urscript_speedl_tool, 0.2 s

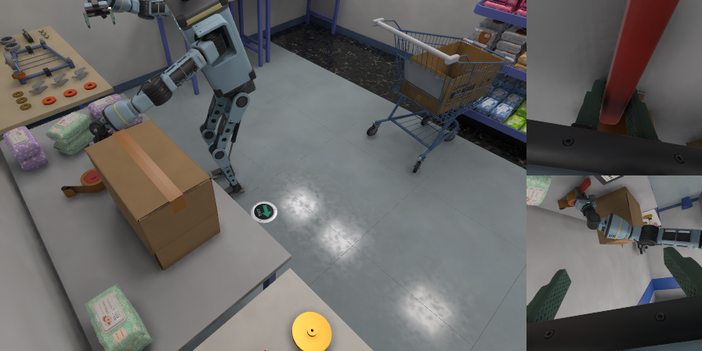R -836 656 1690, 35 42 -84, 92 1 39, 110. L -759 1073 1059, -16 94 -29, 90 1 -44, 26. Base. Camera 1098, -1 73 68, 100 1 0

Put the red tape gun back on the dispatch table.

speedl(in_tool([0.000, 0.000, 0.000, 0.00, 0.00, 0.00]), a=5) # right
rq_move(0) # right
speedl(in_tool([0.002, 0.000, 0.008, 0.00, 0.00, 0.00]), a=5) # left
rq_move(144) # left
set_base([0.000, 0.000, 0.00])
